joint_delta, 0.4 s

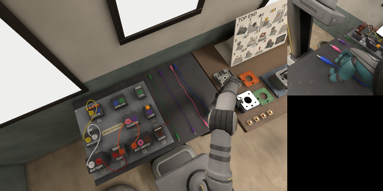R joints 30 67 -30 68 -146 -95 27, 321 -277 -2, -30 -2 -95, -6 100 0, 11, tips 15 22 90, 15 55 91, 5 36 62. Torso joints 584. Base. Camera 282 130 901, 35 -11 -93, -45 -89 -6

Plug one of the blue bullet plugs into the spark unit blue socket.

R489480487504486472514496t499500500i500499501m500500499 B500500500
